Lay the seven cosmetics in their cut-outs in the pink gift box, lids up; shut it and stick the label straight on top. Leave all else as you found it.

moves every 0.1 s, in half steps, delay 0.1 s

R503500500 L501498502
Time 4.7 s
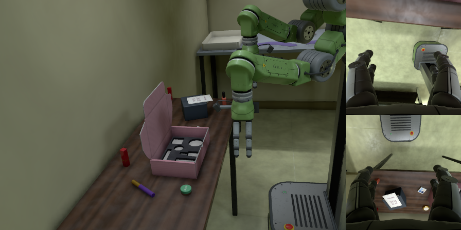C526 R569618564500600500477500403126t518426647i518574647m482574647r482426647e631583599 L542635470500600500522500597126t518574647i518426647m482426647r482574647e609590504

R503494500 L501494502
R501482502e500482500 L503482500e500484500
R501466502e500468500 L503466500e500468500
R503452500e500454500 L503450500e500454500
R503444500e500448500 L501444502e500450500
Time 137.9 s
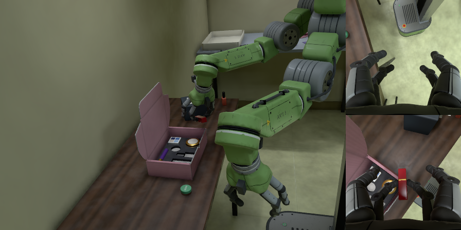C526 R509636527483590541591499541100t518441647i518557647m482513648r482482647e590569532 L534631397518594530585500447095t519567647i518456647m482471646r482549646e576573434

R470504444497460505500
R469502443498460504500
R470504444499460506500
R470502444501460507500
R471504446501460507500
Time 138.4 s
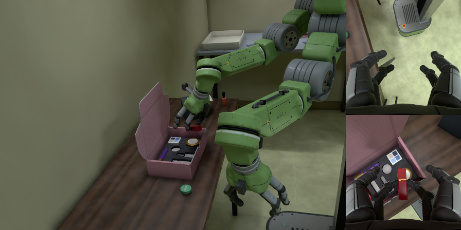C526 R500638512467589531571502570100t518441647i518557647m482513648r482482647e588569528 L534631397518594530585500447095t519567647i518456647m482471646r482549646e576573434

R470502444503460507500
R472504443505462509500
R470504444505462509500
R473504447505464509500
R476502455505468509500
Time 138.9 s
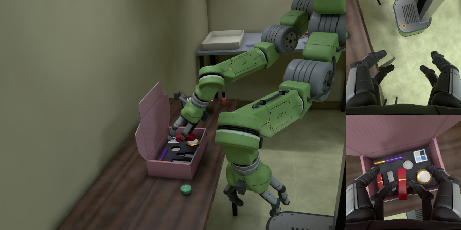C526 R491639497452585522543502590100t518441647i518557647m482513648r482482647e586569523 L534631397518594530585500447095t519567647i518456647m482471646r482549646e577573434

R481502464506474508500
R488500476505484506500
R494500487501490504500
R498500494500494503500
R502498499
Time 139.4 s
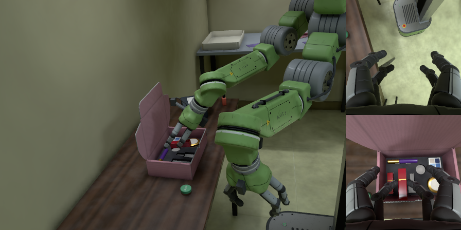C526 R487639491445582517530500595100t518441647i518557647m482513648r482482647e585569521 L534631397518593530585500447095t519567647i518456647m482471646r482549646e577573434

hold
R504498502
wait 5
R503498503
hold
hold
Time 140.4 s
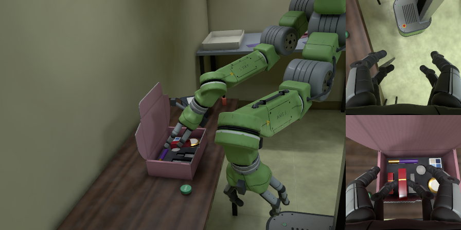C526 R487639491445582517530500595100t518441647i518557647m482513648r482482647e585569522 L534631397518593530585500447095t519567647i518456647m482471646r482549646e577573434

hold
R503502500501500502500
R504508499501500504500
R505520496502502509500
R505530496503502510500
R505536496503502507500
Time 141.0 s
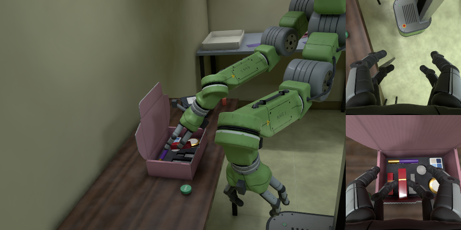C526 R488642490442579518531500595100t518441647i518557647m482513648r482482647e585571520 L534631397518594530585500447095t519567647i518456647m482471646r482549646e577573434

R503538497502500506500
R503532497
R502526499
R503516500
R504510502
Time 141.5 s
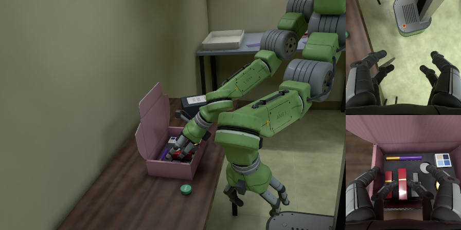C526 R488651489440577520531500595100t518441647i518557647m482513648r482482647e583572518 L534631397518594530585500447095t519567647i518456647m482471646r482549646e577573434

hold
hold
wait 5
R501500502
R500500500500502500500
R502502499500504500500
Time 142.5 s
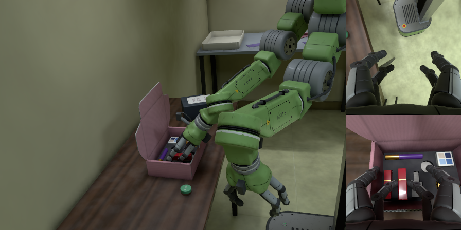C526 R488652489440577520531500595100t518441647i518557647m482513648r482482647e583572518 L534631397518593530585500447095t519567647i518456647m482471646r482549646e577573434

R502502499501504502500
R500504500
R500506500500502500500
R503508500
R503504500
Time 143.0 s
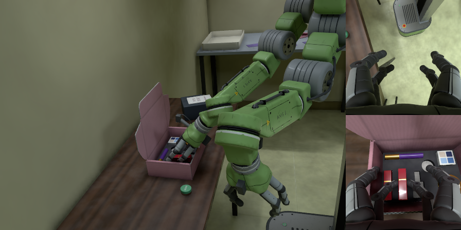C526 R487653489440577522533500594100t518442647i518557647m482513648r482482647e581571516 L534631397518594530585500447095t519567647i518456647m482471646r482549646e577573434

R504504502
Rm500496498r500507498
Rm500495498
Rm500493497
R503502503500500500500m500491497
Rt500499500m500489496
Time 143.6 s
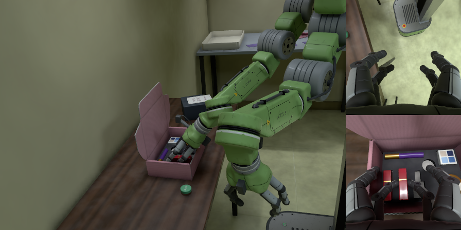C526 R487654489440577521533500594100t518441647i518557647m482515648r482483647e581571516 L534631397518593530585500447095t519567647i518456647m482471646r482549646e576573434

Rt500498500m500503499r500498500
Rt500500499m500505499r500496500
R503502500t500498499r500496500
Rm500506499r500495500
Rt500499500m500506501r500495501
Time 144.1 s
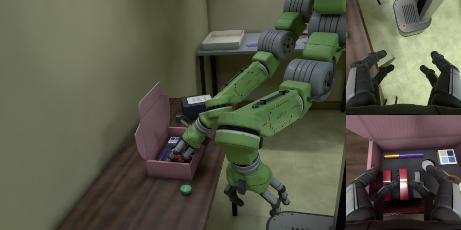C526 R487654489440577521533500594100t518441646i518557647m482519647r482482646e581571516 L534631397518594530585500447095t519567647i518456647m482471646r482549646e576573434

Rt500497500m500504501r500494502
Rt500496500r500495502
Rm500502502r500496502
Rt500496501m500501502r500497502
Rt500495500r500499502
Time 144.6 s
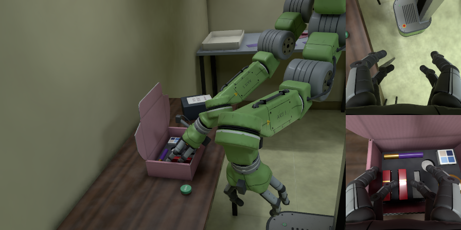C526 R487654489440577521533500594102t518439647i518557647m482522647r482480647e581571516 L534631397518594530585500447095t519567647i518456647m482471646r482549646e576573434

Rm500503501
Rt500494497m500504501r500501500
Rm500505501r500502499
Rt500494496m500506501r500501498
R501500502t500493496m500507501r500500498
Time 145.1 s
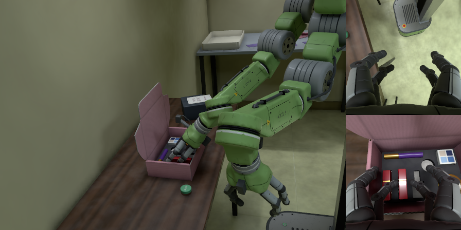C526 R487654489440577522534500594102t518439647i518557647m482522648r482481647e581571516 L534631397518594530585500447095t519567647i518456647m482471646r482549646e576573434

R503496503m500508500
R504490502t500492499m500509501r500500499
R504478502t500497501
R504458505t500504503m500498500r500504500
R503442507t500508505m500494500r500505501
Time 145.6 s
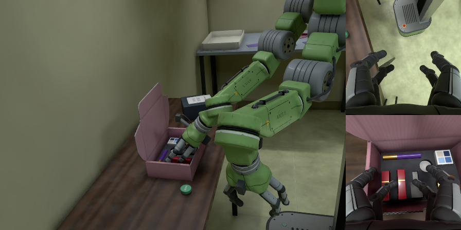C526 R487651489440577522533500594106t518435645i518557647m482530649r482480646e583571518 L534631397518593530585500447095t519567647i518456647m482471646r482549646e577573434

R505440509t500506503m500494499r500501501
R503448507t500503500
R504464505m500499499r500498500
R503476503m500500499
Rt500499499
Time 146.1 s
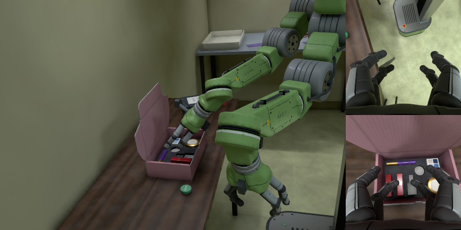C526 R488639491440577521533500594099t518442647i518557647m482524647r482482647e587571521 L534631397518593530585500447095t519567647i518456647m482471646r482549646e576573434

hold
hold
hold
R505498506497504500500t500510500i500499500m500512500r500482500
R506496513494506499500t500516500i500493500
R510496525489512496500t500518500i500489500
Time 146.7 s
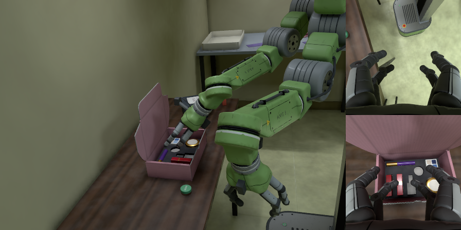C526 R488638491441577522535501594094t518446647i518557647m482529647r482474647e587571521 L534631397518593530585500447095t519567647i518456647m482471646r482549646e577573434

R516496536483520495500t500513500i500489500
R521496548479526494500t500505500i500489500
R521496555478530492500t500503500i500489500
R523496556478532492500t500503499i500497499m500496499r500505499
R523496556480534491500t500510499i500491499m500487498r500514498
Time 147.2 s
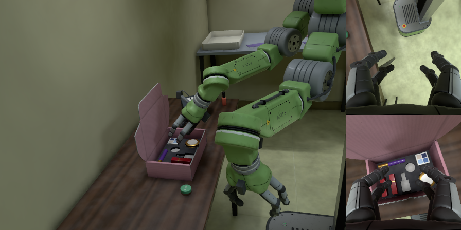C526 R492637502449584520553513584063t518462647i518540647m482536647r482463647e591573528 L534631397518593530585500447095t519567647i518456647m482471646r482549646e576573434

R523496556480534491500t500501500i500497500m500501500r500499500e508496522
R521494555481534492500e506494523
R523496556482534491500r500492501
R523496556484534490500
R523496556484536490500
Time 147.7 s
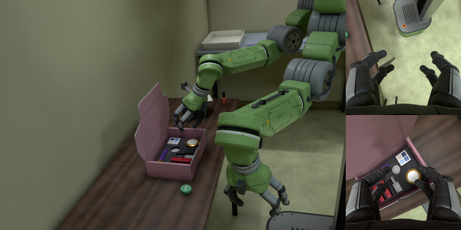C526 R498637516462591518577521561057t518464647i518537647m482536647r482464647e593572535 L534631397518593530585501447095t519567647i518456647m482471646r482549646e576573434

R523496556484536490500
R523496556487536490500
R521496555487536490500
R521496555488536489500
R523496556488538489500
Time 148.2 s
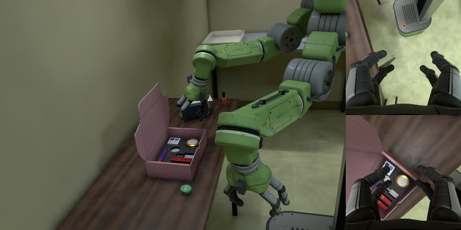C526 R504636530475596515593519530057t518464647i518537647m482536647r482463647e594572539 L534631397518593530585500447095t519567647i518456647m482471646r482549646e576573434

R523496556491538489500
R523496556491538489500
R523498556494536489500
R523496556494538489500
R521496555496538488500
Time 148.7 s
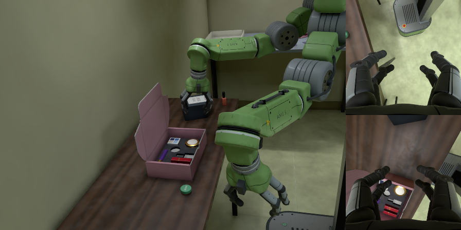C526 R509636544489599513599511496057t518464647i518537647m482536647r482463647e593571544 L534631397518593530585500447095t519567647i518456647m482471646r482549646e576573434

R521496555496538488500
R521496555496538488500
R523496556498538488500
R523496556498538488500
R523498556500538487500
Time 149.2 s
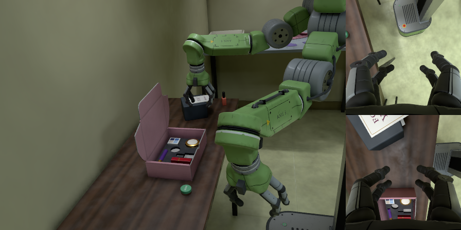C526 R515635558504599511593501462057t518464647i518537647m482536647r482463647e590569548 L534631397518593530585500447095t519567647i518456647m482471646r482549646e576573434

R523496556500538487500
R524498555503538487500
R524498555503538487500
R524500555504536486500
R521500555504536486500
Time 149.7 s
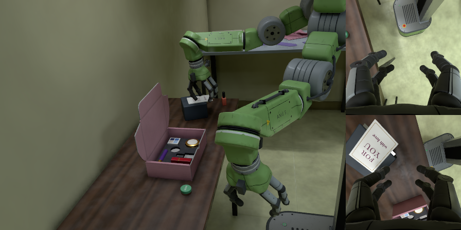C526 R521635572518598508574492433057t518464647i518537647m482536647r482463647e585566554 L534631397518593530585500447095t519567647i518456647m482471646r482549646e576573434

R521502555507536487500
R524504555507538487500
R526504554509538485500
R526504554510536487500
R524506555511534486500
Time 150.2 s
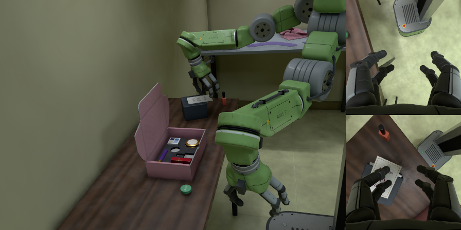C526 R527636586532595505546489412057t518464647i518537647m482536647r482463647e579564560 L534631397518593530585500447095t519567647i518456647m482471646r482549646e576573434

R526508554511534486500
R526508554511536486500
R524510552514534486500
R524510552514532486500
R522508546513530487500
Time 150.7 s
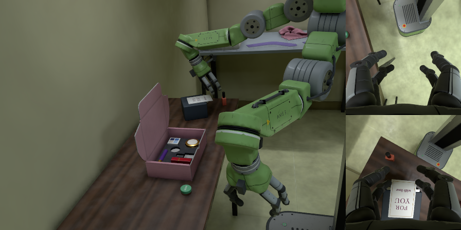C526 R533638600546589503516495401057t518464647i518537647m482536647r482463647e572562569 L534631397518594530585500447095t519567647i518456647m482471646r482549646e576573434

R520506540512526490500
R516504529509518492500
R511502517506510495500
R506500508
hold
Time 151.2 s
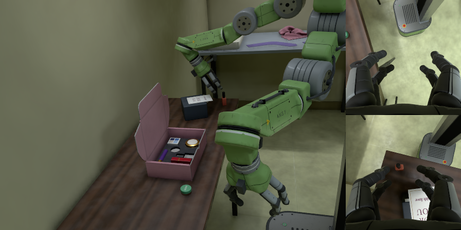C526 R537639608553585501498502400057t518464647i518537647m482536647r482463647e569560574 L534631397518594530585500447095t519567647i518456647m482471646r482549646e576573434

hold
hold
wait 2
R502500499
hold
hold
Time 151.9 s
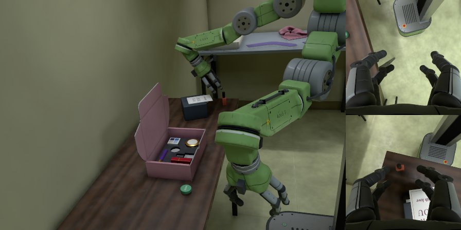C526 R537640608553585501499502400057t518464647i518537647m482536647r482463647e569560574 L534631397518594530585500447095t519567647i518456647m482471646r482549646e576573434

hold
Rt500484500i500512500m500492500r500488500
hold
Rt500485500i500512500r500488500
Ri500510499m500492500r500492499
Rm500493500r500495500
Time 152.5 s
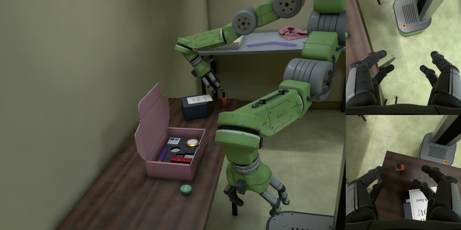C526 R537640608553585501499502400087t518447647i518550647m482528647r482450647e569560574 L534631397518594530585500447095t519567647i518456647m482471646r482549646e576573434

Ri500504500m500493500
Rm500494500
hold
hold
R506504501e503516497
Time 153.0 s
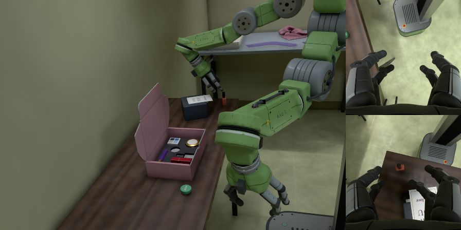C526 R537640608553585501499502400092t518446647i518554647m482520647r482447647e569560574 L534631397518594530585500447095t519567647i518456647m482471646r482549646e576573434

R510510500
R517520496502498499500
R522526498502496499500
R530538496500494500500
R532542498500496500500
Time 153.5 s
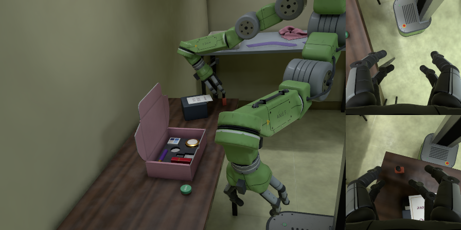C526 R541646607553585503501503400092t518446647i518554647m482519647r482447647e572566572 L534631397518594530585500447095t519567647i518456647m482471646r482549646e576573434

R530542499
R526536500
R521530501
R517522502
R513516500
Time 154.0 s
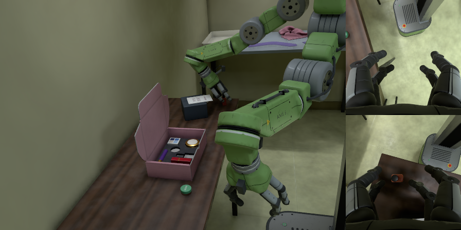C526 R547654607553585503502503400092t518446647i518554647m482519647r482447647e575570571 L534631397518594530585500447095t519567647i518456647m482471646r482549646e576573434

R512512498
R508508501
R506504501
hold
hold
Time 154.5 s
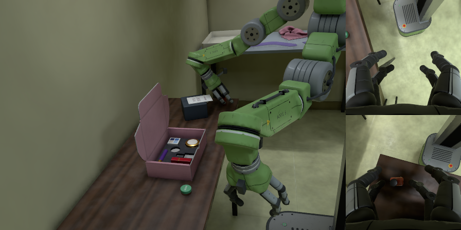C526 R548657607553585503502503400092t518446647i518554647m482519647r482447647e576571571 L534631397518594530585500447095t519567647i518456647m482471646r482549646e576573434

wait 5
Rt500513499i500491500m500491498r500512500
hold
Rt500511500i500492500m500491498r500512500
Ri500496500m500492499r500510500
Rm500492499
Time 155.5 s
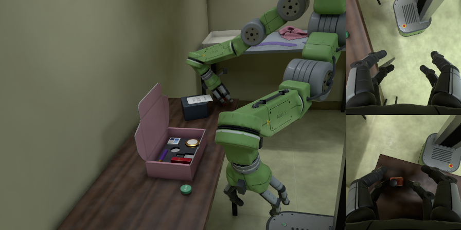C526 R548657607553585503502503400070t518459647i518545647m482510645r482461647e576571571 L534631397518594530585500447095t519567647i518456647m482471646r482549646e576573434

Rm500493498
Rm500494498r500503500
Rm500492496r500506499
Rm500490495r500508499
Rm500489495r500509499
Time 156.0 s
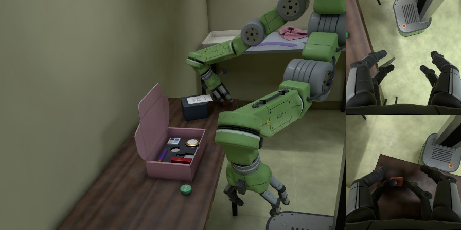C526 R548657607553585503502503400069t518459647i518545647m482505644r482463647e576571571 L534631397518594530585500447095t519567647i518456647m482471646r482549646e576573434

Rm500490495r500511499
Rm500490495
Rm500490495
R501496502501498502500
R503494503500496503500
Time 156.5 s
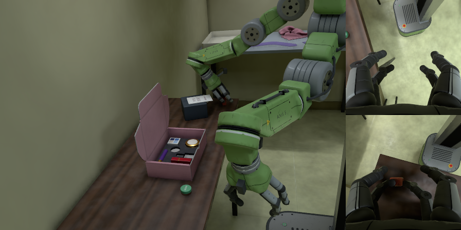C526 R548657607553585504502503400069t518459647i518545647m482504643r482462647e576571571 L534631397518594530585500447095t519567647i518456647m482471646r482549646e576573434

R501492504499496508500
R498490504500496516500
R497494503499498527500
R497496500499498534500
R497500500499500540500
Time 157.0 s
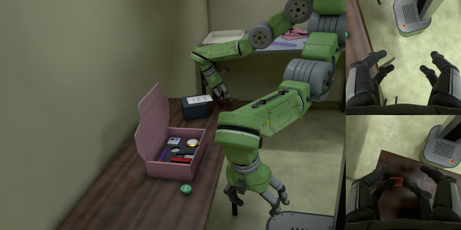C526 R547655608537593505505503400069t518459647i518545647m482504643r482462647e587576567 L534631397518594530585500447095t519567647i518456647m482471646r482549646e576573434

R496504501499500540500
R496506501499500540500
R494510499499500540500
R497512500499500540500
R503514500498500535500
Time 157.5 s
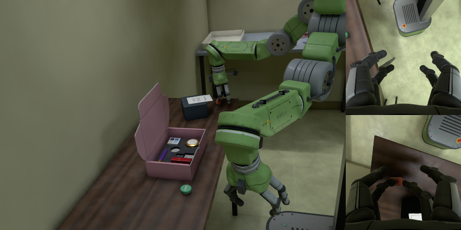C526 R544658608503600503504503400069t518459647i518545647m482504643r482462647e603583560 L534631397518594530585500447095t519567647i518456647m482471646r482549646e576573434

R513512500
R523508502500500503500
R527510501500500490500
R527512501500500484500
R521512501502500483500
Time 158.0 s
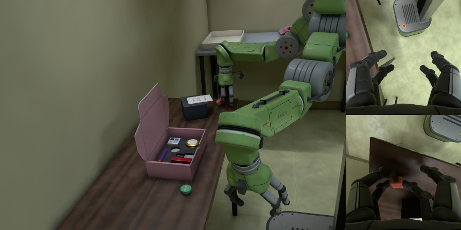C526 R548660608500600503504503400069t518459647i518545647m482504643r482462647e607585558 L534631397518594530585500447095t519567647i518456647m482471646r482549646e576573434

R517510502501500486500
R511506501501500489500
R507506499499500493500
hold
hold
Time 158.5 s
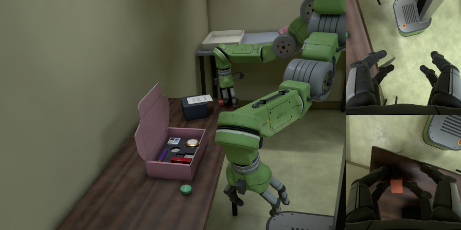C526 R551662608508600503504503400069t518459647i518545647m482504643r482462647e605584559 L534631397518594530585500447095t519567647i518456647m482471646r482549646e576573434

R502494499
R503488500
R501478502
R502468499500498500500
R496454488500488500500
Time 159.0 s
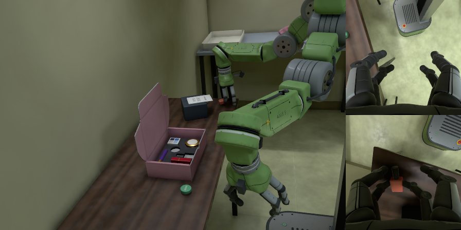C526 R551658608508600504505503400069t518459647i518545647m482504643r482462647e606584559 L534631397518594530585500447095t519567647i518456647m482471646r482549646e576573434

R490444478497476500500
R485442469497468500500
R482446465496464501500
R481450461496460501500
R481452461496460501500
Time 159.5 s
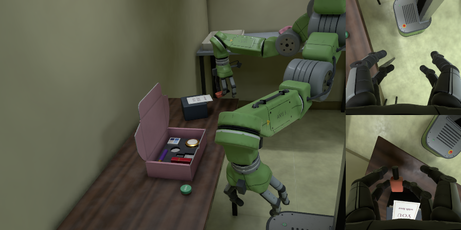C526 R547644600506600503532501405069t518459647i518545647m482504643r482462647e607581556 L534631397518594530585500447095t519567647i518456647m482471646r482549646e576573434

R480458460496460501500
R480462460496460501500
R479470455497460503500
R479474452497460503500
R478482448498460501500
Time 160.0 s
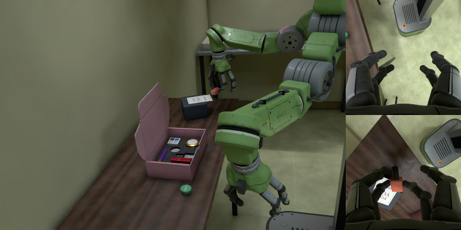C526 R541635589504600503563500423069t518459647i518545647m482504643r482462647e607579553 L534631397518594530585500447095t519567647i518456647m482471646r482549646e576573434

R476486448498460501500
R476492445497460503500
R475496443497460503500
R475498441497462503500
R475498441497462503500
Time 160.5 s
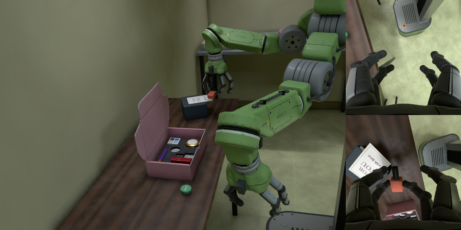C526 R534634574502600503587500450069t518459647i518545647m482504643r482462647e606578550 L534631397518594530585500447095t519567647i518456647m482471646r482549646e576573434

R476498442498460501500
R475500443498460501500
R475500443497460503500
R473500442498460504500
R473500442500460503500
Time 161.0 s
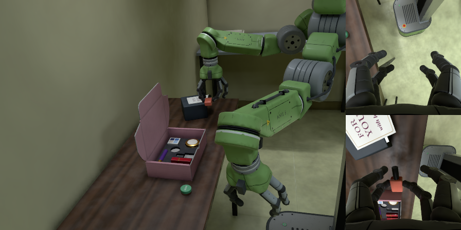C526 R527634559500600502599501484069t518459647i518545647m482504643r482462647e603577548 L534631397518594530585500447095t519567647i518456647m482471646r482549646e576573434

R475502443500460503500
R475500443498462504500
R472502443498460504500
R470502444500460503500
R471504446500460503500
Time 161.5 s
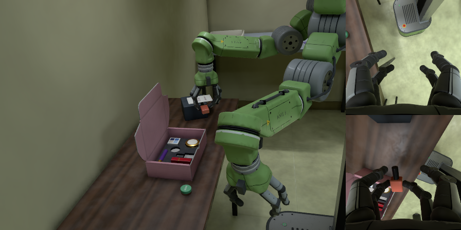C526 R519635544497600502598502519069t518459647i518545647m482504643r482462647e598576545 L534631397518594530585500447095t519567647i518456647m482471646r482549646e576573434

R473504445500460503500
R470504444500460503500
R470506444500462503500
R469506446500462503500
R470506447500460503500
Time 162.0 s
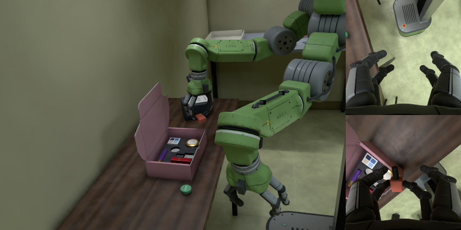C526 R511637529496600501585503552069t518459647i518545647m482504643r482462647e590575541 L534631397518594530585500447095t519567647i518456647m482471646r482549646e576573434

R470506447501460504500
R470508447501460504500
R469506446501460504500
R469506446500460503500
R469506446501460504500
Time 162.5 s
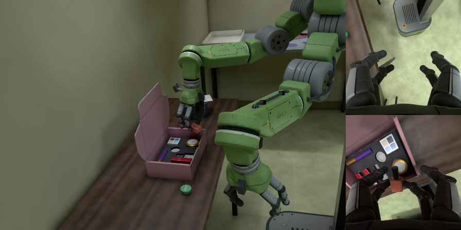C526 R502639515493600501561504579069t518459647i518545647m482504643r482462647e581571535 L534631397518594530585500447095t519567647i518456647m482471646r482549646e576573434

R468506448501462504500
R472506450503464503500
R477504459501470502500
R481504467500476503500
R487502477500482503500
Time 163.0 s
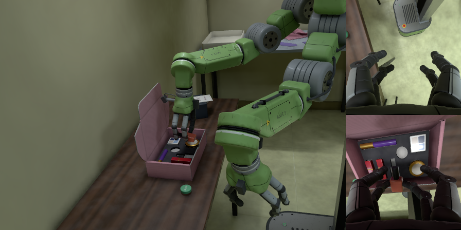C526 R494641503492600500535503594069t518459647i518545647m482504643r482462647e572567528 L534631397518594530585500447095t519567647i518456647m482471646r482549646e577573434

R494500487500488503500
R499498496
hold
hold
hold
hold
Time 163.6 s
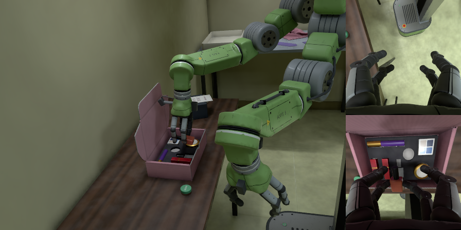C526 R493641501490600500530503595069t518459647i518545647m482504643r482462647e571566527 L534631397518593530585500447095t519567647i518456647m482471646r482549646e577573434

hold
hold
R504498502
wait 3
R500498503
R497498503
R497498503
hold
hold
